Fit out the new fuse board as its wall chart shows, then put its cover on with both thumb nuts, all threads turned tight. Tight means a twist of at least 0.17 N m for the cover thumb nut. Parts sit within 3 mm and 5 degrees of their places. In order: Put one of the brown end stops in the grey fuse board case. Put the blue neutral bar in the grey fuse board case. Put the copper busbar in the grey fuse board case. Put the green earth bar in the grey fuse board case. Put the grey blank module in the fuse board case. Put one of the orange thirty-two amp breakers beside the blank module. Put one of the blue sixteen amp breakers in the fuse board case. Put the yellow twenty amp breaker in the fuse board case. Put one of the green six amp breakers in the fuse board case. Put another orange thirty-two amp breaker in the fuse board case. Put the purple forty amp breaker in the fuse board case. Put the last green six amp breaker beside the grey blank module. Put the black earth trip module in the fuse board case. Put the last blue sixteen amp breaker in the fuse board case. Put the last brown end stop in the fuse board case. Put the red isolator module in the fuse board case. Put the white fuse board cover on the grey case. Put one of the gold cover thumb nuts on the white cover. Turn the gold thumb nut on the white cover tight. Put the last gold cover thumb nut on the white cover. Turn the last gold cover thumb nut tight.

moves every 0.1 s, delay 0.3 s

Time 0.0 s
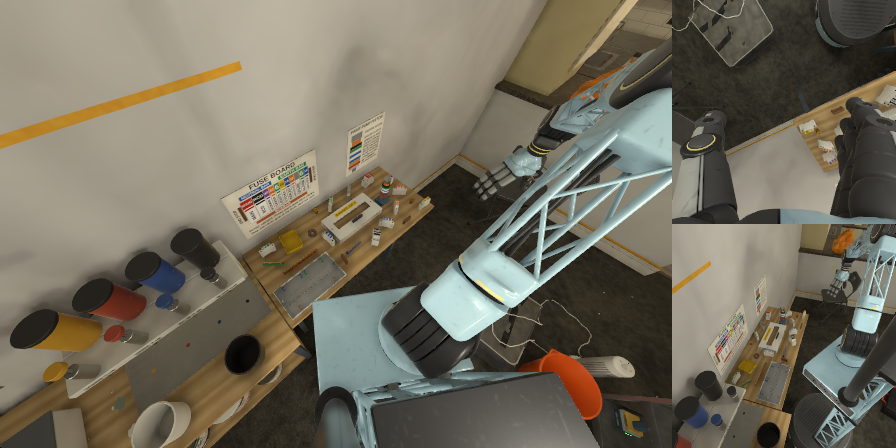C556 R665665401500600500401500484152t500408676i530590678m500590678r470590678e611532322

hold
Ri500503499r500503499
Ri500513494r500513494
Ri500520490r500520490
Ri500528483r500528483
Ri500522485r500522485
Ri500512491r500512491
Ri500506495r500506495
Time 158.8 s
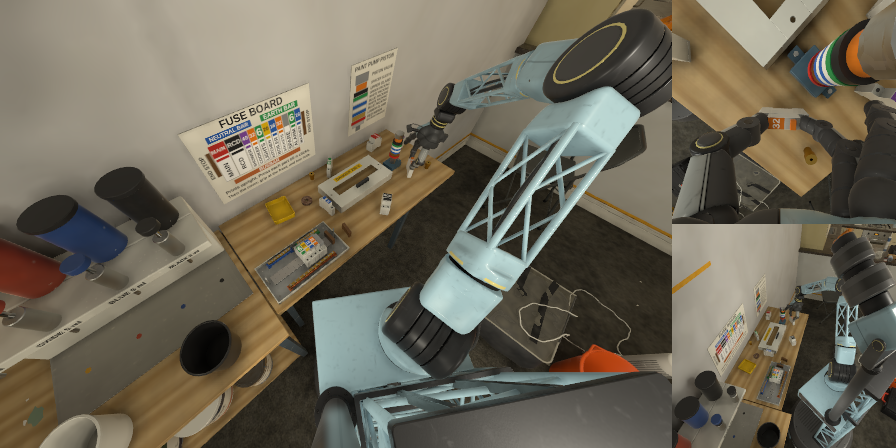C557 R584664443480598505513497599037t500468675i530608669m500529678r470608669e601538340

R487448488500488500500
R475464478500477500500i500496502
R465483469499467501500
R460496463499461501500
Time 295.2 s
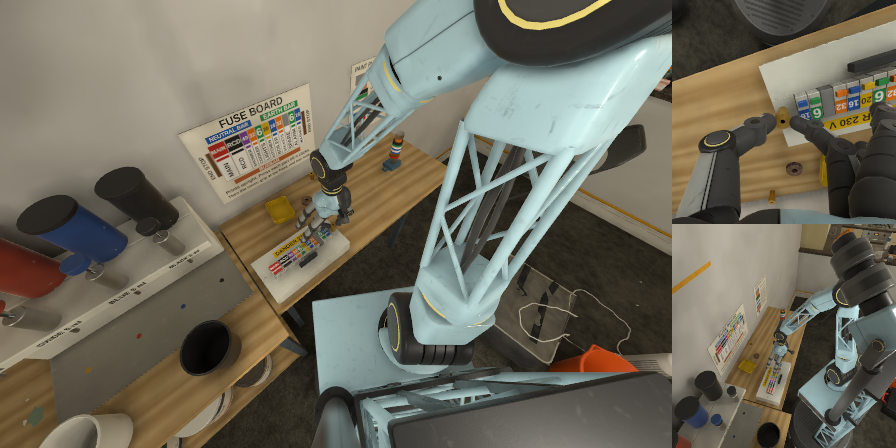C556 R497663357500600501404500471017t500478675i530613666m500518677r470613666e541504299

R501500500500546500500i500492504r500492504
R501500500500546500500i500491504r500491504
R500500499500545500500
R500500500500544500500
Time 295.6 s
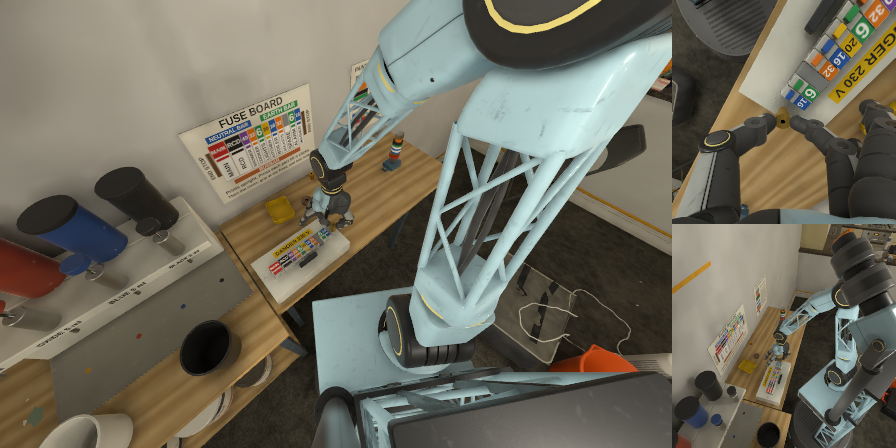C556 R497663357500600500406500535017t500478675i530603672m500518677r470603672e539504298

R501500500500544500500
R501500499500544500500
R501500499500544500500
R501500499500544500500
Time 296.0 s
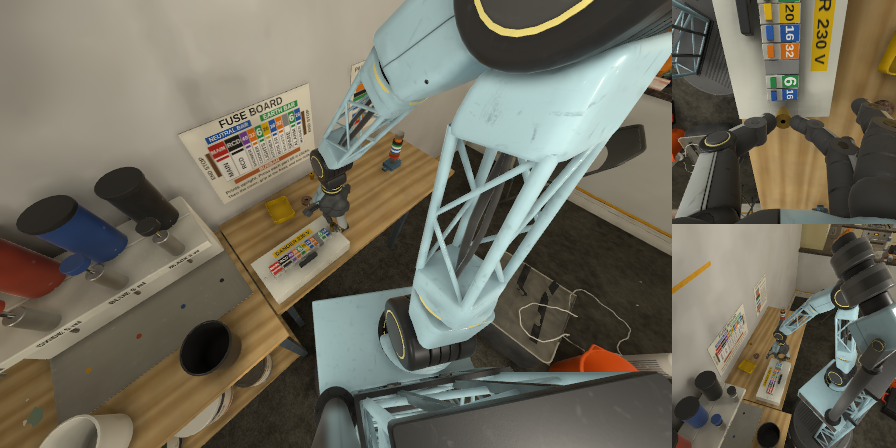C556 R497663357500600500447500585017t500478675i530596675m500518677r470596675e537504297

R500500499500544500500
R500500499500543500500
R501500499500543500500
R501500499500544500500
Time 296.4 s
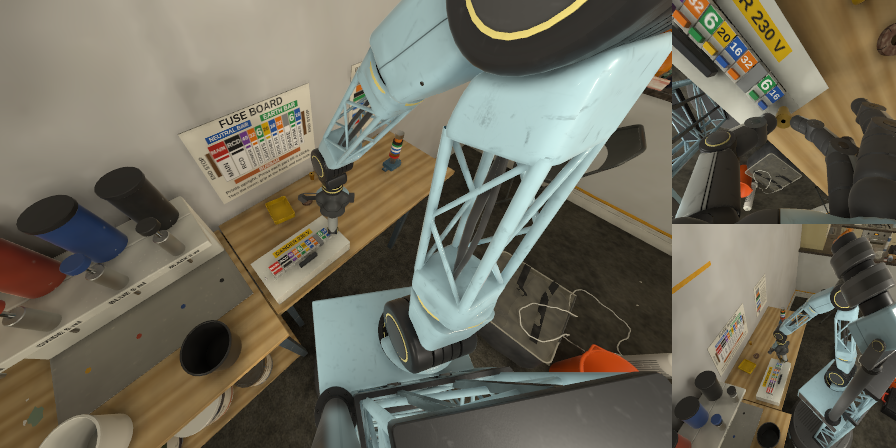C556 R498663357500600500508500600017t500478675i530596675m500518678r470596675e536503296

R500500499500544500500
R500500499500544500500
R500500499500544500500
R501500499500544500500
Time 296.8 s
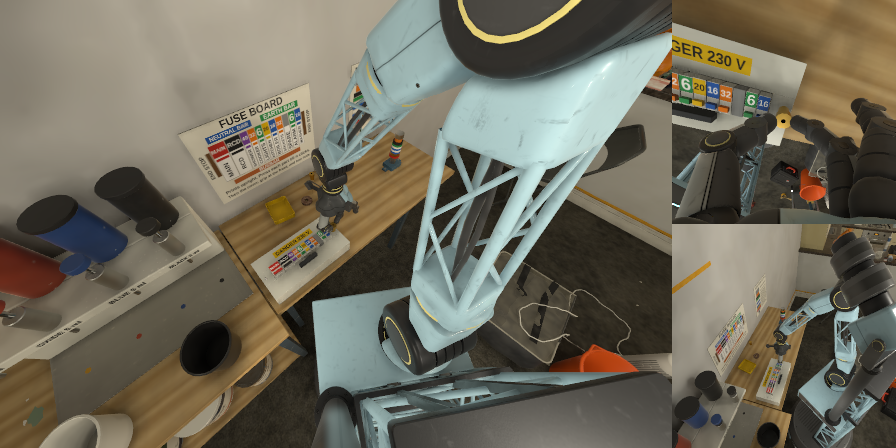C556 R498663357500600500565500576017t500478675i530596675m500519678r470596675e534503295

R501500499500543500500
R500500499500543500500
R500500499500544500500
R500500499500544500500
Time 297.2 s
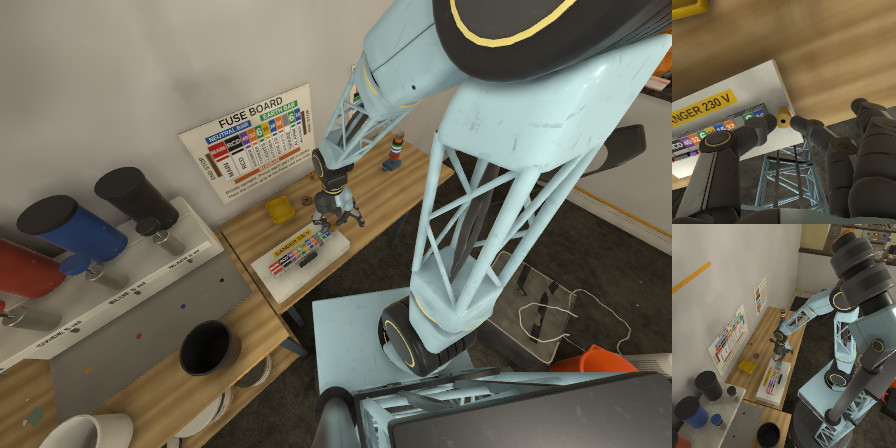C556 R498663357500600500597500523017t500478675i530596675m500518677r470596675e533503294

R500500499500544500500
R500500499500544500500
R500500500499540500500
R500500500499524500500
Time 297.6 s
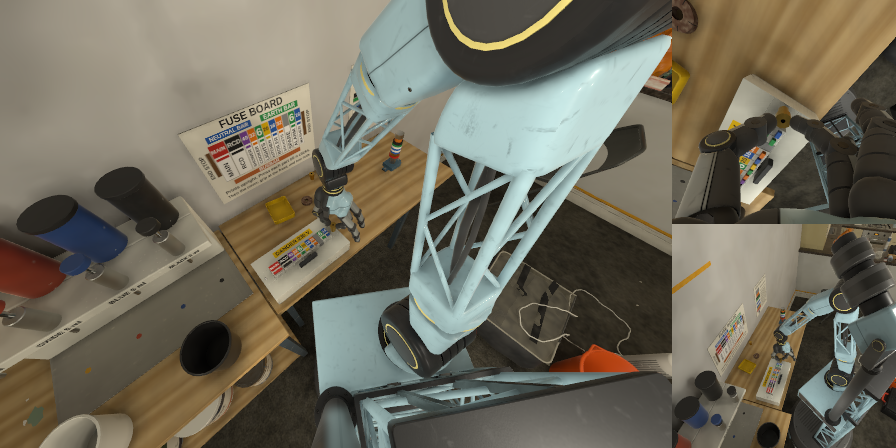C556 R498663357500600501592501461017t500478675i530596675m500518677r470596675e532503293

R500500500500509500500
hold
hold
R500497500t500505498i500499501m500490496r500499501
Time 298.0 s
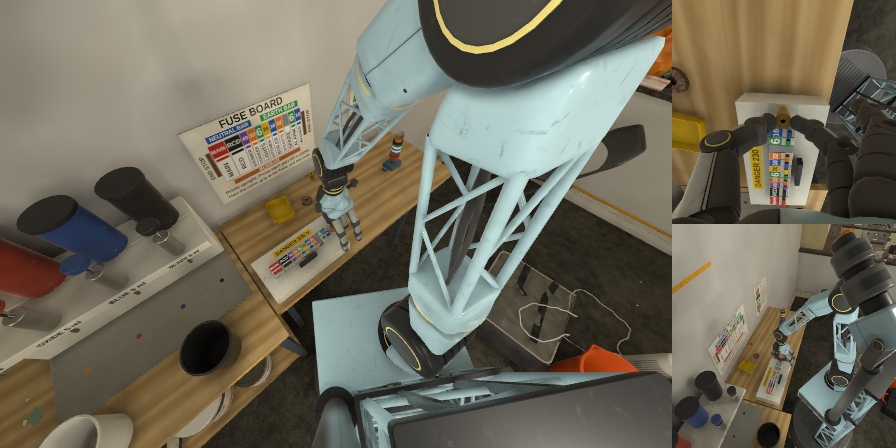C557 R498663357500600500565500424017t500478675i530596675m500518677r470596675e531503293

R500495500500497500500t500502500i500500501m500497499r500500501
R500495500500482500500t500499500i500501500m500501500r500500499
R500497500500466500500i500500499r500500499
R500498500500458500500t500494501i500511494m500508502r500511494
